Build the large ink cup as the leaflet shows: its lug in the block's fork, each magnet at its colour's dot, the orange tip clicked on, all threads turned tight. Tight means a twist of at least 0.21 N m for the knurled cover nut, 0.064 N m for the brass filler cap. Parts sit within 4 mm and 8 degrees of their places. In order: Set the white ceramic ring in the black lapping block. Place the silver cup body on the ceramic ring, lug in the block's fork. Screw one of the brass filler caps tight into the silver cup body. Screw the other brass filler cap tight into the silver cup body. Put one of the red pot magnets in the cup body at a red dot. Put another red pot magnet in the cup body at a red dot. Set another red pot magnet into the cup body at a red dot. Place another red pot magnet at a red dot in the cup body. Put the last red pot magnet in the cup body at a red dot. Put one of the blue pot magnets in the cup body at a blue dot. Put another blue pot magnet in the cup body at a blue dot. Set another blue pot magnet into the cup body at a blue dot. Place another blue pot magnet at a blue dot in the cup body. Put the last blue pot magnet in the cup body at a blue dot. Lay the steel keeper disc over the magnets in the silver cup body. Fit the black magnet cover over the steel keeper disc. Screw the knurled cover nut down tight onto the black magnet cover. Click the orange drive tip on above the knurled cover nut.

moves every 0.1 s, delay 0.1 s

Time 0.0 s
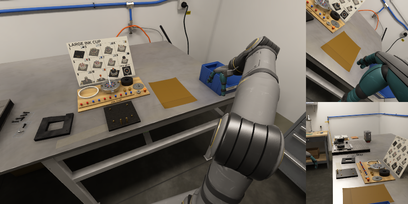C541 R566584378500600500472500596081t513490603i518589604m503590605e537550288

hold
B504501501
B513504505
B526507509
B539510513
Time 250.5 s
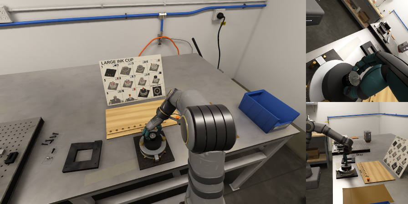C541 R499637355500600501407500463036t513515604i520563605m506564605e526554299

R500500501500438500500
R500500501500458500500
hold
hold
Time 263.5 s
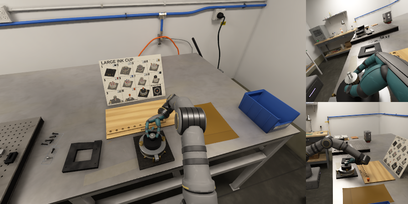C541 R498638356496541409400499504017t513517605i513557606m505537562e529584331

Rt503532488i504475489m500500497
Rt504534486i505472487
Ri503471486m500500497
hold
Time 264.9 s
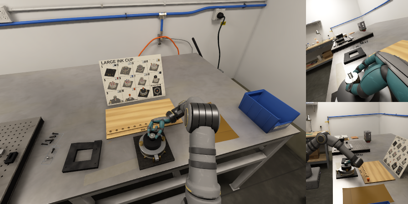C541 R499638356465541416407500538013t512521604i514556605m505537554e535574324

R504500498500533500500
R503500497500533500500
R503500497500533500500
R502499497500532500500t507532487
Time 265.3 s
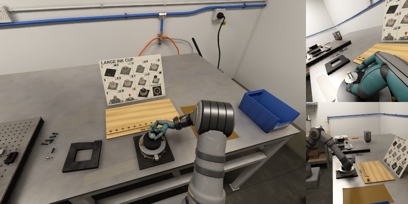C541 R499638356433541438432500574013t511521604i514556605m505538553e538564315

R502500497500531500500
R501500498500522500500
hold
hold
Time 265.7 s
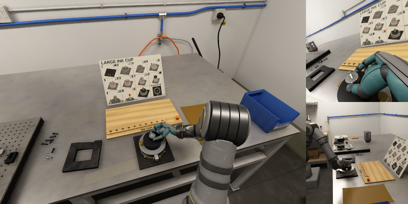C541 R500638356415541465462500593013t511522604i515557606m505538553e538558305

R500500501
Rt509531487
R500500501501502500500
R500500500501506500500
R500500500501510500500
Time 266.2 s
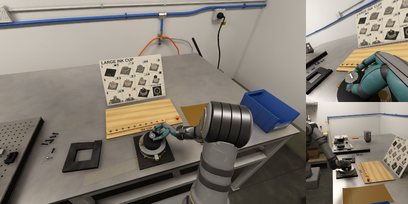C541 R500638355415541468465500594013t511522604i515557606m505538553e538557304

R500500500500509500500
hold
hold
Rt510531487i504469485
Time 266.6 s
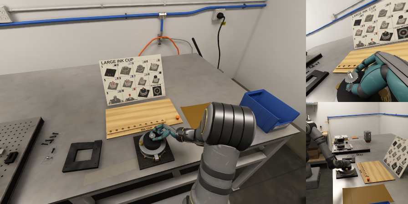C541 R500638355413541475472500596013t511522604i515557606m505538553e537556302

hold
Rt508524492i502476491
R500500501t503509498i502491498
Rt500499500i502500500
R500500501t500499500i501501500
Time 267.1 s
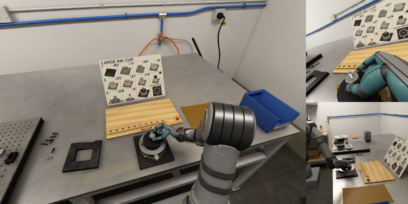C541 R500638356412541475472499596013t511522604i512557606m505538553e537556302

Rt500499500i501502500
Rt500499500i501502500
Rt501495500i501505500m500500501
Rt501494500i499504500m500499505
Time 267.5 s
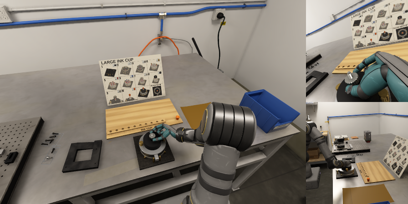C541 R500638356412541476473500596018t511518604i515560606m505538553e537556302

Rt501496500m500498506
Rt501499500i498501499m500499506
Rm500500505
hold
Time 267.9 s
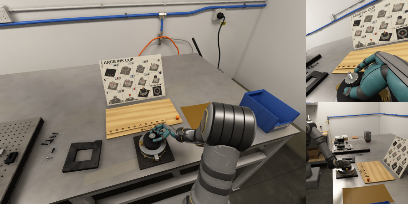C541 R500638356412541476473500596023t512514604i514564606m505536559e537556302

R500499501
R501495502500500499500
R504490506501501497500
R514490517503503489500
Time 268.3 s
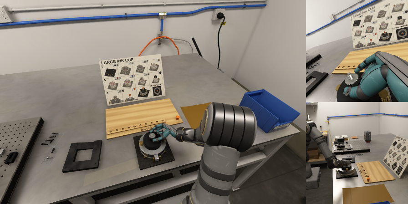C541 R500637356412542476473500596023t512514604i513564605m505537562e537555301

R524493531505505479500t501497500i500503500
R533495544507507470500t501491500i500509500
R539496553507509464500t500486500i500514500
R542497557506510460500t500483500i500517500
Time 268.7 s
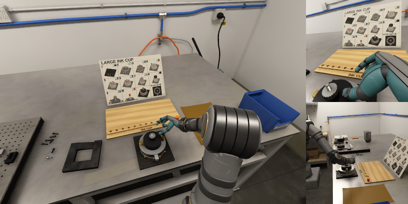C541 R509636367425564484479500598032t513509604i513570605m505537562e536553297

R543497559506511459500t500483499i500516499
R543497560505511458500
R541497559504511459500i500505499
R538497555503510462500
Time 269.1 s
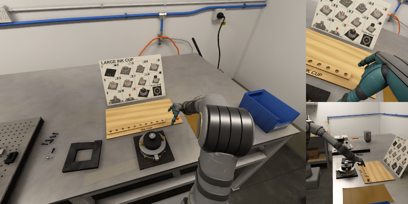C541 R525636388463593495491502600059t513490604i513588604m505537562e533553297

R532499548503509467500
R521504533502506477500
R511509518501503487500
R504509506
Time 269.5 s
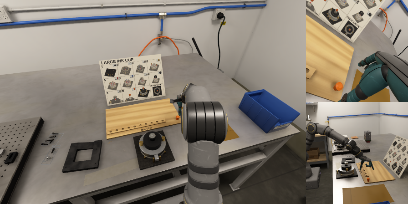C541 R536636403497600500501500600060t513490603i513588604m505537562e527558306

hold
hold
R500501500
hold
hold
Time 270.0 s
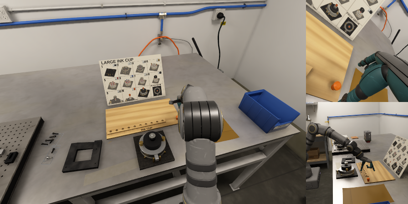C541 R537638404500600500501500600060t513490603i513588604m505537562e526559308

hold
Rm500500501
Ri502501500m499501510
Ri505501500m499509527
Ri506501500m499533539
Ri505501500m501550531
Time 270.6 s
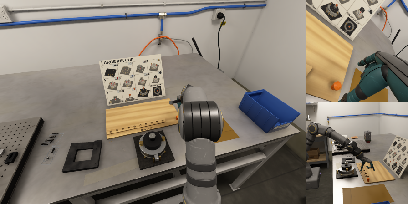C541 R537638404500600500501500600061t513490603i515588604m504537574e526559308

Rm501538515
Rm501522502
Rm500510500
hold
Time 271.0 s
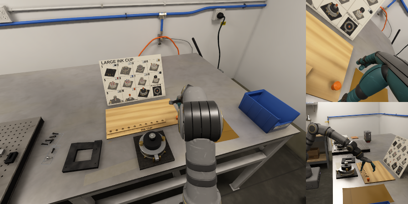C541 R537638404500600500501500600081t513490603i520589604m505583605e526559308

R500497500t500505501i500495501m500492500
R500493501t500511501i500489501m500489500
R502497500500504500500t500513501i500487501m500489500
R504509499500511500500t500512500i500489500m500489500
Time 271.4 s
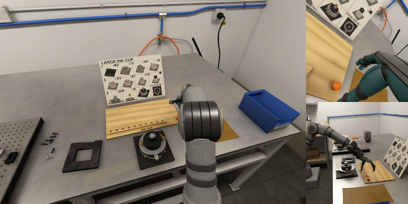C541 R537638404500600500502500600075t513495604i520583606m505581606e526559307

R506522498500517500500t500511500i500490500m500488500
R506531498500519500500t500512500i500490500m500488500
R506531498500516499500t500512500i500490500m500495500
R504525499500510499500t500504500i500496500m500494500
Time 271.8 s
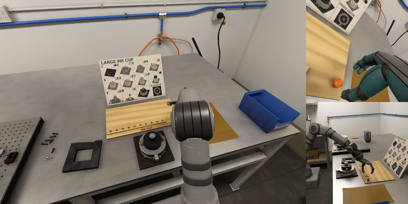C541 R538643403500600500518500598046t513509605i520569606m505567606e521560309

R502515499t500503500i500495500
Ri500497499m500498499
R500502500t500512498i500492499m500494498
Rt500501500i500498500m500498500
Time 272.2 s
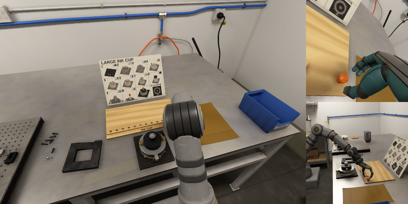C541 R539650403500600500527500596034t513515605i520562606m505562605e518563312

Rt500509498i500496499m500495499
Rt500496501i500503501m500502501
R499501501i500503500
R497503501
R495507502t500498500
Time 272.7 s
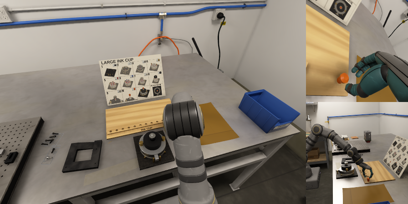C541 R539650403500600500526500596028t513520605i520560605m505560605e518563312

R494511503
R494512503t500507500i500496500m500495500
R497511502t500506500
R499508501t500506500i500496500m500495500
